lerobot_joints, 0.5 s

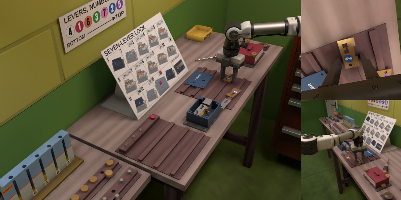R joints 72 91 -96 103 -89 84 -58, 707 -173 11, -1 1 -100, -100 1 1, 44. Torso joints 660. Base. Camera 107 1068 882, 52 -61 -59, -78 -63 -4
{"j1.pos": 71.8, "j2.pos": 91.4, "j3.pos": -96.2, "j4.pos": 103.4, "j5.pos": -89.5, "j6.pos": 83.8, "j7.pos": -57.7, "grip.pos": 40, "t1.pos": 660.5, "forward.pos": 0.0, "left.pos": 0.0, "turn_left.pos": 0.0}

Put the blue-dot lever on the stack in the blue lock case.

{"j1.pos": 71.9, "j2.pos": 91.5, "j3.pos": -96.0, "j4.pos": 103.5, "j5.pos": -89.3, "j6.pos": 83.9, "j7.pos": -57.7, "grip.pos": 0, "t1.pos": 660.5, "forward.pos": 0.0, "left.pos": 0.0, "turn_left.pos": 0.0}
